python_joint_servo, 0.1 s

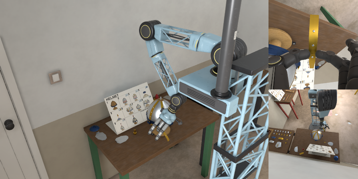R joints -11 80 6 137 -8 -58 -92, 391 165 159, 31 28 -91, -34 92 17, 12, tips 0 -20 158, 30 94 176, 0 15 161, -30 94 176. Torso joints 860. Base. Camera -583 1009 1200, 73 -48 -49, -58 -81 -6
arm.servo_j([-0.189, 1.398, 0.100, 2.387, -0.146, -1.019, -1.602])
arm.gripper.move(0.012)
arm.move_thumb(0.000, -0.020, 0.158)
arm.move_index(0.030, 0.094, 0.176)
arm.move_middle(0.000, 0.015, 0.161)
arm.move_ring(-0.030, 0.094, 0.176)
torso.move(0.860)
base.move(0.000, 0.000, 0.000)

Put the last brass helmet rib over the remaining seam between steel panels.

arm.servo_j([-0.024, 1.462, -0.007, 2.449, -0.467, -1.269, -1.646])
arm.gripper.move(0.000)
arm.move_thumb(0.000, -0.012, 0.153)
arm.move_middle(0.000, 0.003, 0.154)
